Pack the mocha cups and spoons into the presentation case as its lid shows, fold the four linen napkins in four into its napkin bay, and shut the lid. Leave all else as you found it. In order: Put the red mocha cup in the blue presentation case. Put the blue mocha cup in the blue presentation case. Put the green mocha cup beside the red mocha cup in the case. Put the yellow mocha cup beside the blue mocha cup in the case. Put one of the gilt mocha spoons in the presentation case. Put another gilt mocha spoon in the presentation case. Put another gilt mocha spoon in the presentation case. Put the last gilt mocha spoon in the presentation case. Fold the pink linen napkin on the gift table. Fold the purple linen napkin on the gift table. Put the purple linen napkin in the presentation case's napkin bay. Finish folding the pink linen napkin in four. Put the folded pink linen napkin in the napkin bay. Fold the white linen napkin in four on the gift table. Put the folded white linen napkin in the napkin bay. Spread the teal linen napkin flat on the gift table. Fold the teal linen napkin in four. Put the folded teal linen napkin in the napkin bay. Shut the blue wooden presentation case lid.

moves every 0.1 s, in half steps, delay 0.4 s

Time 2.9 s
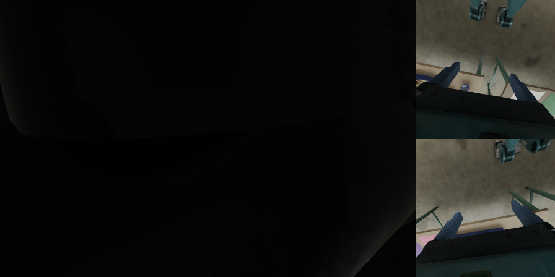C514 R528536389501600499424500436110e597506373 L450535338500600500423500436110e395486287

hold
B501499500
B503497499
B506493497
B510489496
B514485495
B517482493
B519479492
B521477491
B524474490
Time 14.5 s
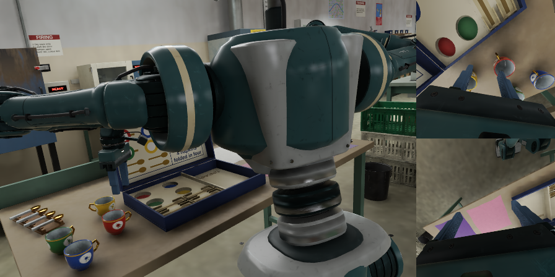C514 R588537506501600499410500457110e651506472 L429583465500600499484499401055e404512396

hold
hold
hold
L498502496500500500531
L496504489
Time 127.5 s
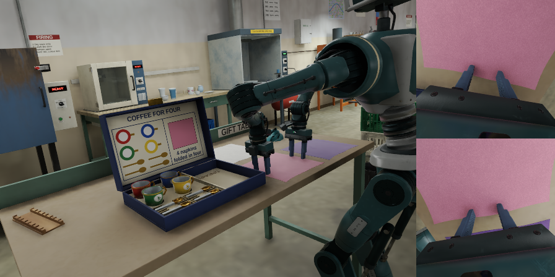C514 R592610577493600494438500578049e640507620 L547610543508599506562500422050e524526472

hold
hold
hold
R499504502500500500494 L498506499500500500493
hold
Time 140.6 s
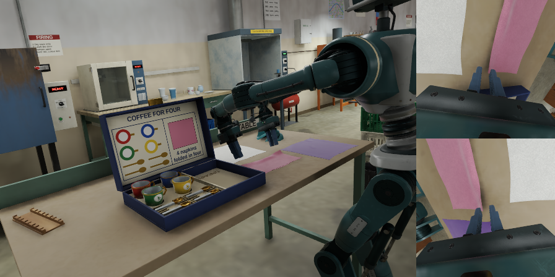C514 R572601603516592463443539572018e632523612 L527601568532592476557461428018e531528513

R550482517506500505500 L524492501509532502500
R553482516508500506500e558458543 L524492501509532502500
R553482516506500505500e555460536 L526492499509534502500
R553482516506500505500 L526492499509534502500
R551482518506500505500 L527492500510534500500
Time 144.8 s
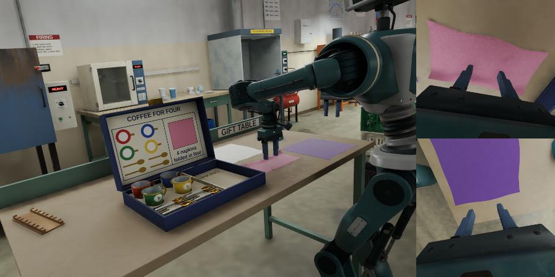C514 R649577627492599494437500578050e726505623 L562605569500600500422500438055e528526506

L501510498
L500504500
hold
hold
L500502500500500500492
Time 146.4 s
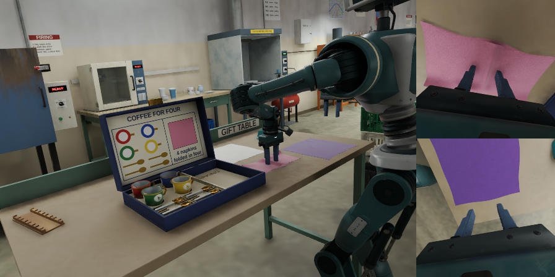C514 R649577627492599494437500578050e726505623 L562610569500600500422500438044e529529506

L500502500500500500496
hold
hold
hold
L498502499500500500495
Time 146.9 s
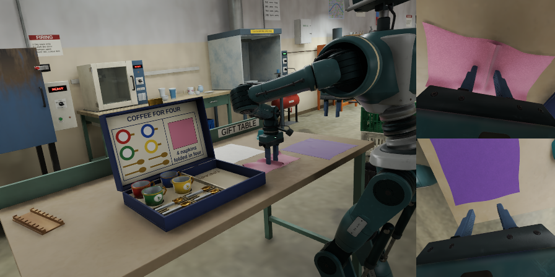C514 R649577627492599494437500578050e726505623 L563610569500600500422500438039e529529506

hold
hold
hold
L501502498500500500494
hold
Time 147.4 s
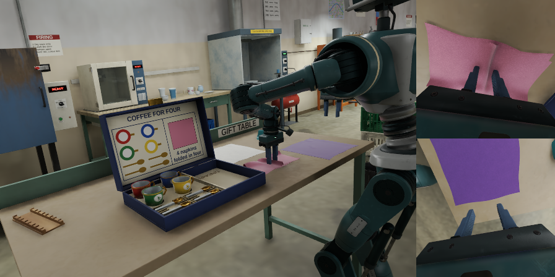C514 R649577627492599494437500578050e726505623 L563610569500600501422500438029e529529506

hold
hold
L498502499497500500496
hold
L500502500500500500500
hold
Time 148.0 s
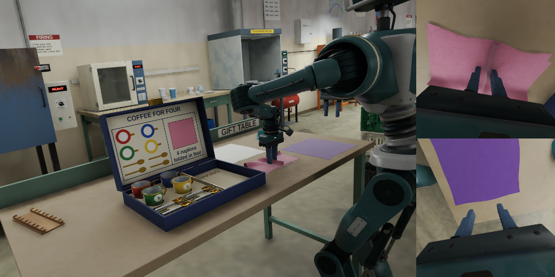C514 R649577627492599494437500578050e726505623 L563610569500600501422500438023e529529506

L500502500500500500494
hold
hold
hold
L498502499500500500494
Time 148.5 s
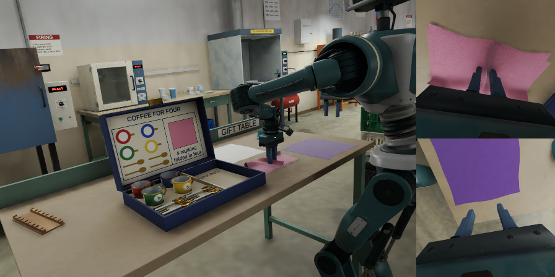C514 R649577627492599494437500578050e726505623 L563610569500600500422500438019e529529506

hold
L500502500500500500497
hold
L500502500500500500505
hold
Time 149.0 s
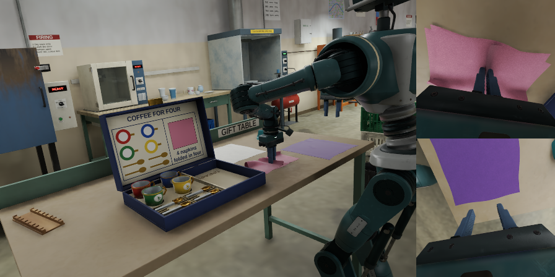C514 R649577627492599494437500578050e726505623 L563610569500600500422500438005e529529506

L500502500500500500497
hold
hold
hold
hold
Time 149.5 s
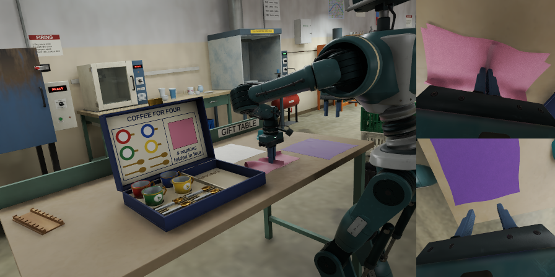C514 R649577627492599494437500578050e726505623 L563610569500600500422500438002e529529506

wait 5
L500502500500500500511
hold
hold
hold
L500502500500500500507
hold
hold
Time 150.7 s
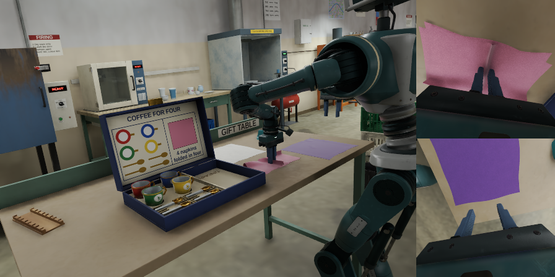C514 R649577627492599494437500578050e726505623 L563610569500600500422500438012e529529506

hold
L500502500500500500508
hold
hold
hold
hold
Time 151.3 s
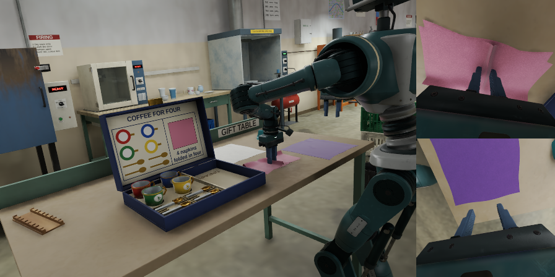C514 R649577627492599494437500578050e726505623 L563610569500600500422500438019e529529506

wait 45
L501502498500500500507
hold
hold
hold
L500502500500500500507
hold
hold
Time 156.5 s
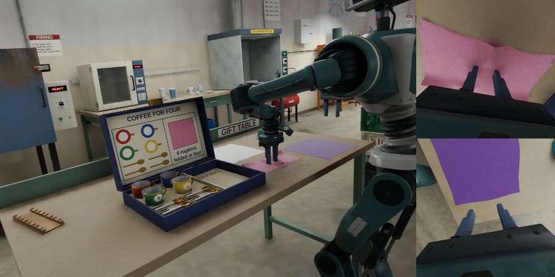C514 R649577627492599494437500578050e726505623 L563610569500600501422500438034e528529506

hold
L500502500500500500507
hold
hold
hold
L500502500500500500507
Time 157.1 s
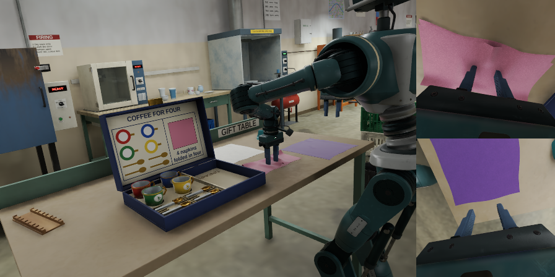C514 R649577627492599494437500578050e726505623 L563610569500600501422500438040e528529506

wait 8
L500506500
hold
L500508500
hold
hold
L500508500497500500493
hold
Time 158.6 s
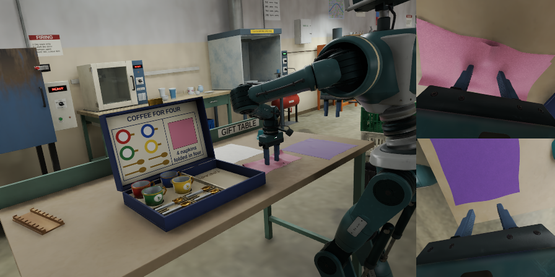C514 R649577627492599494437500578050e726505623 L563610569500600501422500438053e529529506

hold
L498508499500500500500
L498508499500500500496
hold
hold
hold
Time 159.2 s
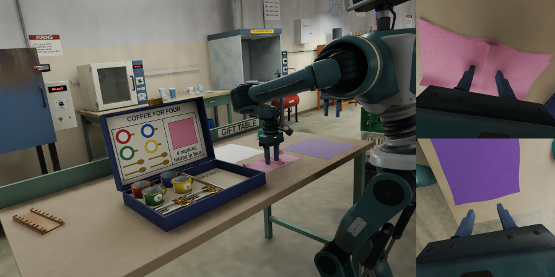C514 R649577627492599494437500578050e726505623 L563610569500600500422500438046e529529506

L500508497499500502494
hold
hold
hold
L500508497500500500495
hold
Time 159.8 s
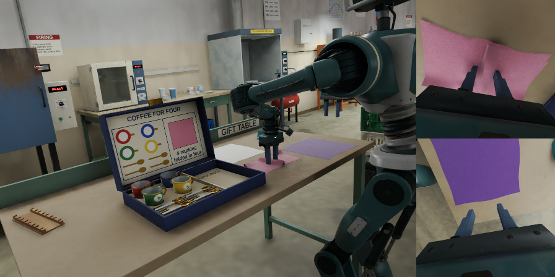C514 R649577627492599494437500578050e726505623 L563610569500600500422500438037e529529506

hold
hold
L500508497497500500495
hold
hold
L498508499500500500500
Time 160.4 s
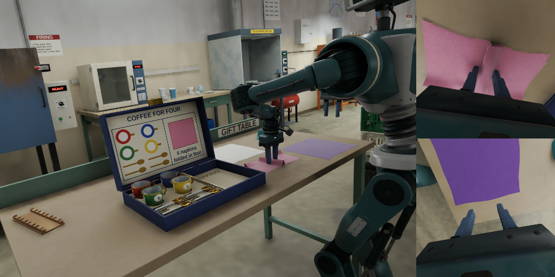C514 R649577627492599494437500578050e726505623 L563610569500600501422500438032e529529506

L498508499500500500495
hold
hold
hold
L500508497500500500494
hold
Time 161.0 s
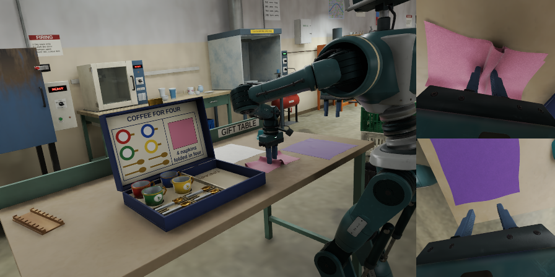C514 R649577627492599494437500578050e726505623 L563610569500600500422500438023e529529506

hold
hold
L500508497497500500495
hold
hold
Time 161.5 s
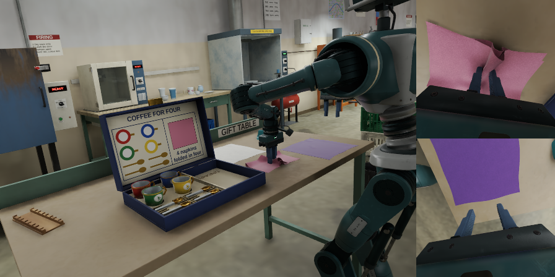C514 R649577627492599494437500578050e726505623 L563610569500600501422501438017e529529506

L500508497500500500500
L500508497500500500494
hold
L501508498500500500497
hold
hold
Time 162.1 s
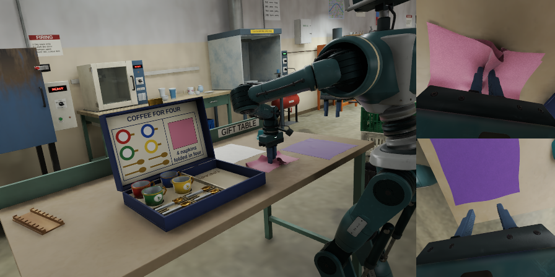C514 R649577627492599494437500578050e726505623 L563610569500600500422500438013e529529506

hold
L501510498498500499497
hold
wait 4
L501506498
L501500498
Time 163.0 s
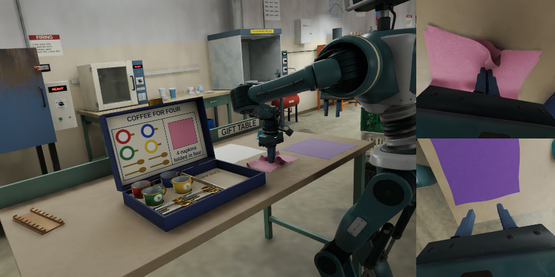C514 R649577627492599494437500578050e726505623 L562610569500600501422500438003e529529506

L500490500
L500480500
L502472501
L500470500
L500472500
L500472500
L500472500
L500474500
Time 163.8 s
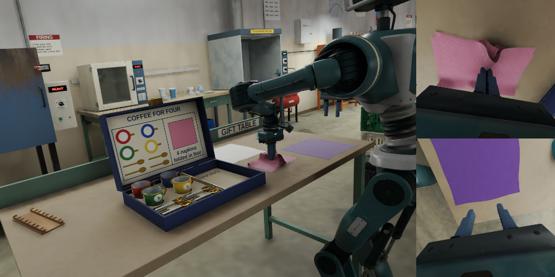C514 R649577627492599494437500578050e726505623 L563605569500600500422500438002e528528506

L500480500
L500488500
L500494500
hold
hold
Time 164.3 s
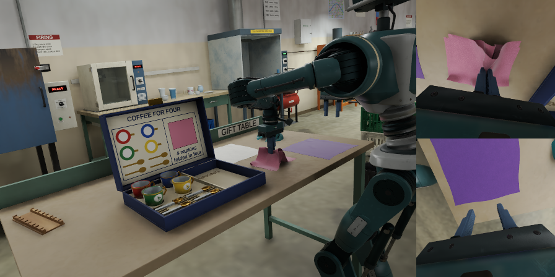C514 R649577627492599494437500578050e726505623 L563598569500600500422500438002e527524505

hold
L500496500
L500492500
L500482500
L500474500
L500468500
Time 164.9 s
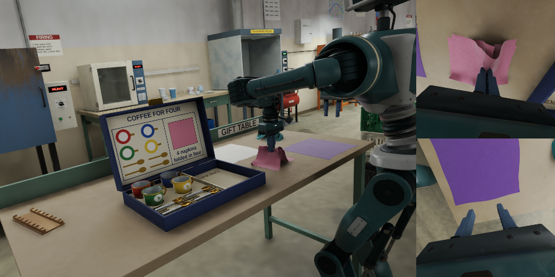C514 R649577627492599494437500578050e726505623 L563597569500600500422500438002e527523505

L500468500
L500468500
L500468500
L502468501
L501470498
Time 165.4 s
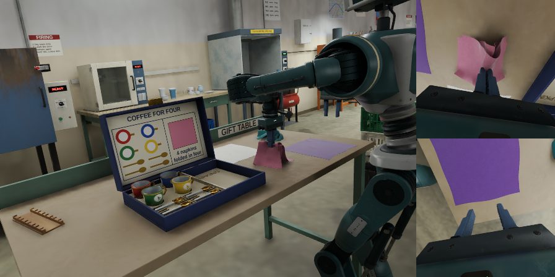C514 R649577627492599494437500578050e726505623 L563591569500600500422500438002e526521504

L501470498
L500472500
L500478500
L500486500
L500494500
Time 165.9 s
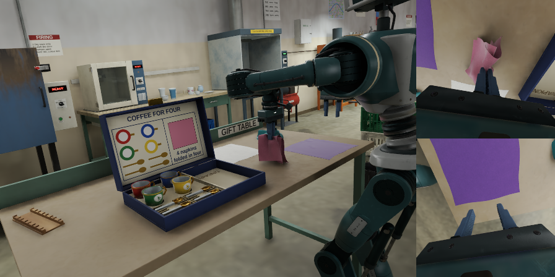C514 R649577627492599494437500578050e726505623 L563583569500600500422500438002e526517504

hold
hold
hold
hold
hold
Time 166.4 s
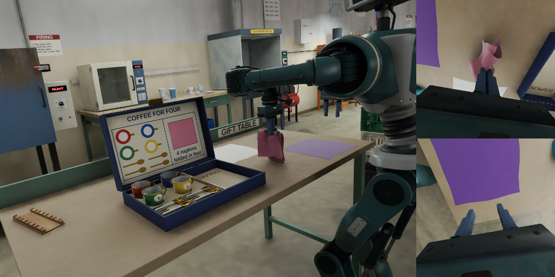C514 R649577627492599494437500578050e726505623 L563578569500600500422500438002e525515503

hold
L498494499500498500500
L495486496500496500500
L489476492500492500500
L486468489500488500500
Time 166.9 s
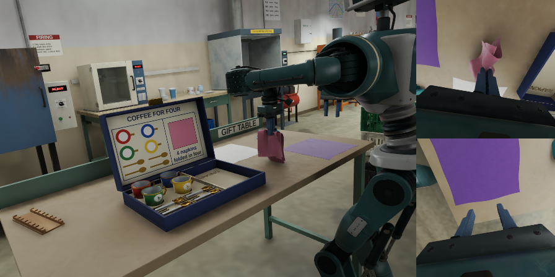C514 R649577627492599494437500578050e726505623 L563579569500600500422500438002e525515503

L482462487500486500500
L482460487500484500500
L481462486500484500500
L478464486500484500500
L470474483500480500500
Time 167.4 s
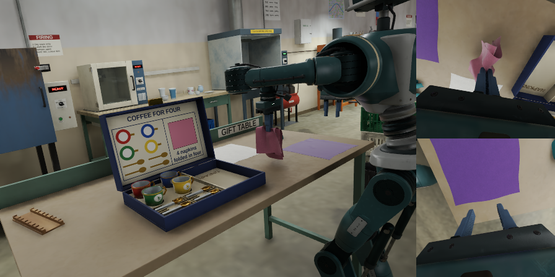C514 R649577627492599494437500578050e726505623 L560573567500600500426500432002e525513501

L464482481500474500500e495486466
L457490478500468500500e496488465
L452496477500466500500
L451500476498466499500
L449502475500466500500
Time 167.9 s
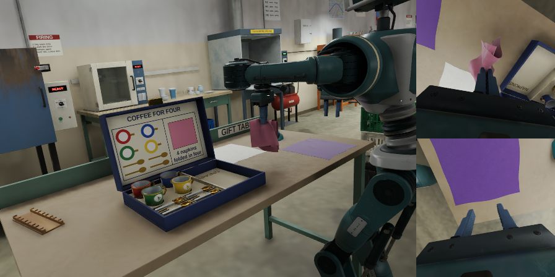C514 R649577627492599494437500578050e726505623 L554564563500600500438500421002e523509495

L449500475500466500500
L451500476500466500500
L451500476500466500500
L451500476499464502500
L451500476500464500500
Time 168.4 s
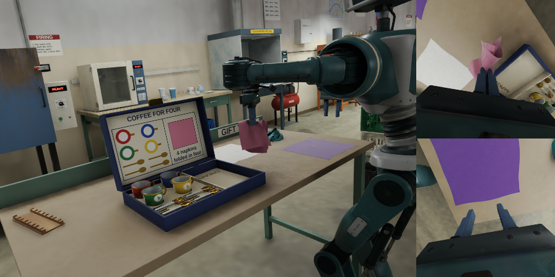C514 R649577627492599494437500578050e727506623 L541564557500600500465500406002e522508484

L451500476500466500500
L451500476500466500500
L451500476500466500500
L449500475500466500500
L451500476500466500500
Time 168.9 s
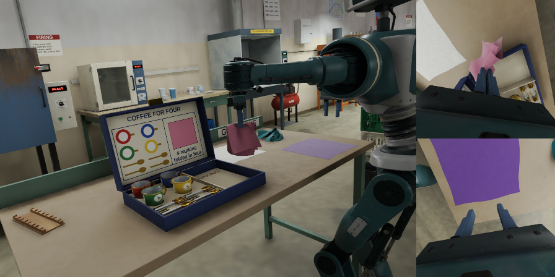C514 R649577627492599494437500578050e727506623 L528564550500600500497500400002e523508476

L449498478500464500500
L449498478500466500500
L451500476499466502500e503492485
L451502476500466503500
L451500479502466501500
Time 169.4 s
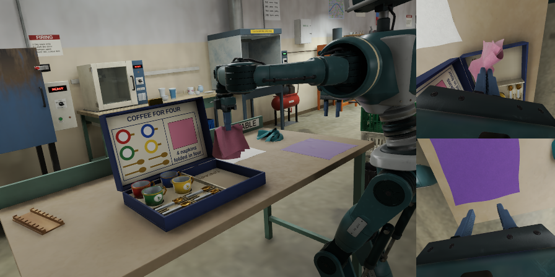C514 R649577627492599494437500578050e727506623 L514564544500600500528500404002e523509469

L454504481500468500500
L463510490500476500500
L472518501500486500500
L478522509
L482526514
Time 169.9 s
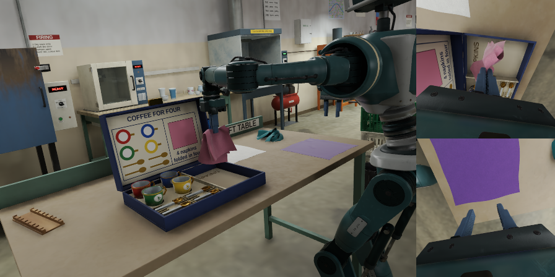C514 R649577627492599494437500578050e726506623 L501564538500600500556500417002e524508466

L485526517
L487526518
L489518514
L494512508
L498506503
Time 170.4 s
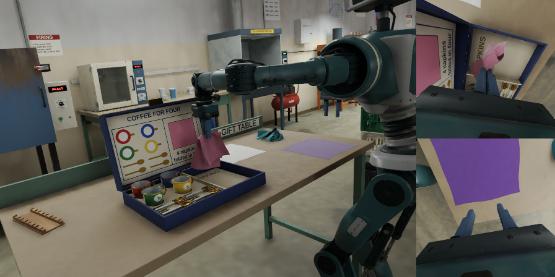C514 R649577627492599494437500578050e726506623 L495569539500600500563500423002e523510469

hold
hold
hold
hold
hold
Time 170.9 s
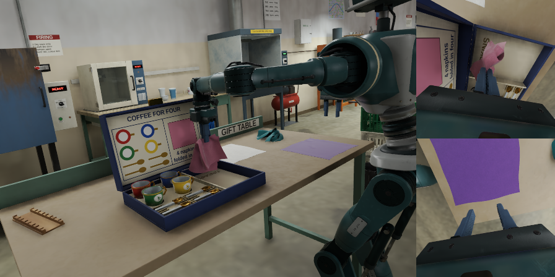C514 R649577627492599494437500578050e726506623 L493573542500600500563500423002e523511473

L500502500500496500500
L500504497500492500500
L500510497500486500500
L501514496500480500500
L501516496500476500500
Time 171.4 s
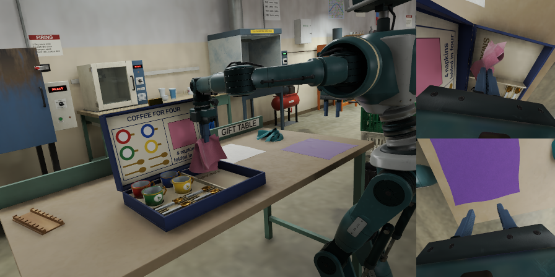C514 R649577627492599494437500578050e726506623 L493573542500600500564500423002e523511473

L501516496500474500500
L502516494500474500500
L503516492500478500500
L507516488503486502500
L511516486505496504500
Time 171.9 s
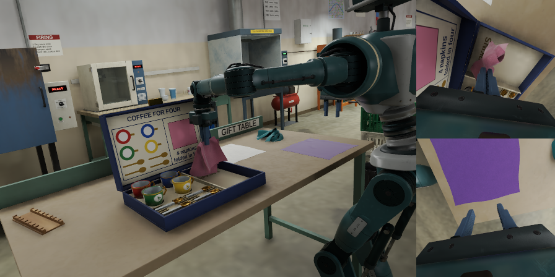C514 R649577627492599494437500578050e726506623 L493576541500600500575500434002e523512472

L513518482506502505500
L514518481505502504500
L516516482505502504500
L516516482506502505500
L514516481505506506500
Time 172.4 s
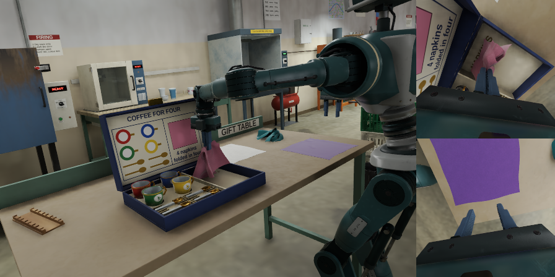C514 R649577627492599494437500578050e726506623 L495580538498600502583503444002e523514468

L514516481505508506500
L516516482505508506500
L514518481505508506500
L514518481505510506500
L516516482506510505500
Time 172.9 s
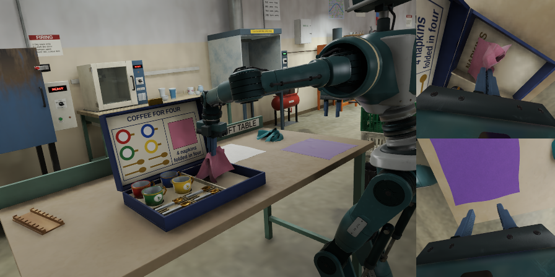C514 R649577627492599494437500578050e726506623 L499584533493599507581510441002e526515460

L516516482506508505500
L514516481505508506500
L514516481506508509500
L514516481507508508500
L514518481505508506500
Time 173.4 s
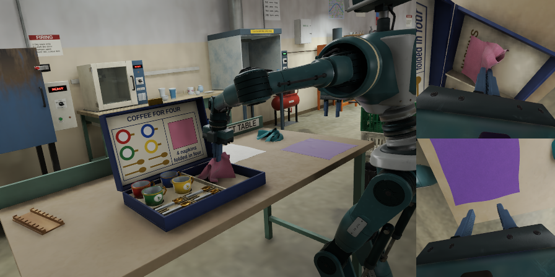C514 R649577627492599494437500578050e726506623 L503589528489598514575517436002e529515451

L514518481505508506500
L516518482504508508500
L514516481504508508500
L516516482505506506500
L514516481507506508500
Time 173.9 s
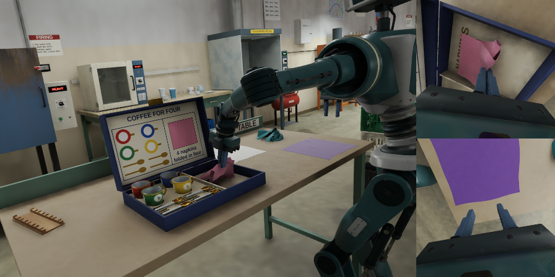C514 R649577627492599494437500578050e726506623 L507593523484597520568525432002e532515444

L513516482507504508500
L513518482507504508500
L515518483505502506500
L516518482505502506500
L513516482507502508500
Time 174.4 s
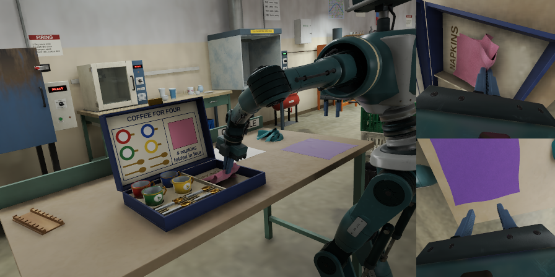C514 R649577627492599494437500578050e726506623 L511598518479594526562533429002e536514438

L513516482506502505500
L510512487505502504500
L506508492
L502504497502500501500
hold
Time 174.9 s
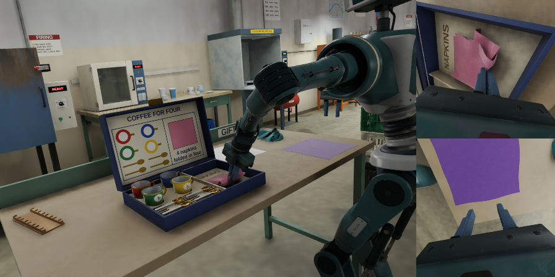C514 R649577627492599494437500578050e726506623 L515602514474591532558541430002e540513433

hold
L502500497
L505500494498500499500
L507498490497500498500
L510498487497500498500
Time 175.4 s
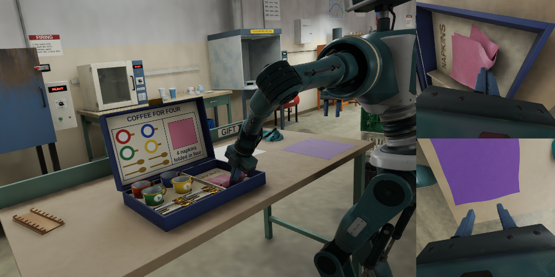C514 R649577627492599494437500578050e726506623 L516604512473590534557543430002e541512431

L513500485497500498500
L516500482495500496500
L515500483495500496500
L512500484497500498500
L508500489497500498500
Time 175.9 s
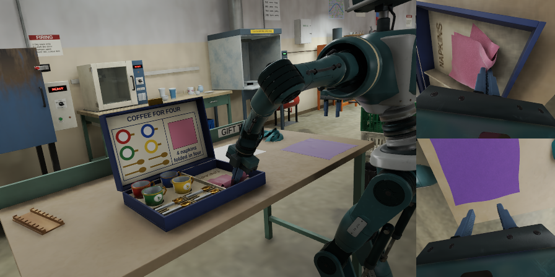C514 R649577627492599494437500578050e726506623 L517603510474591532558541430002e542512430

L506500492
hold
L501500498
hold
hold
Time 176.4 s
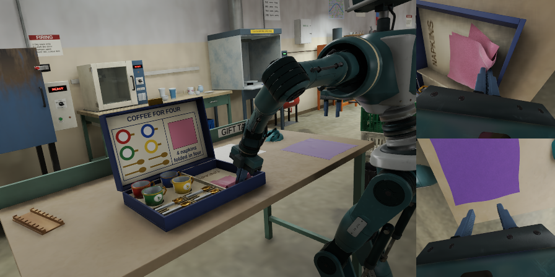C514 R649577627492599494437500578050e726506623 L521603506476593529559537428002e544511428

L500500500500500500513
hold
hold
hold
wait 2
L500496500498500499500
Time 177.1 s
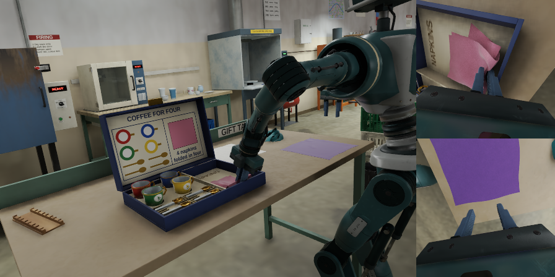C514 R649577627492599494437500578050e726506623 L521603506476593529559537428014e544510428

L500490500
L499480502497500498500
L498472503495500496500
L499468504495500494500
L499468504495500494500
L493472510494500495500
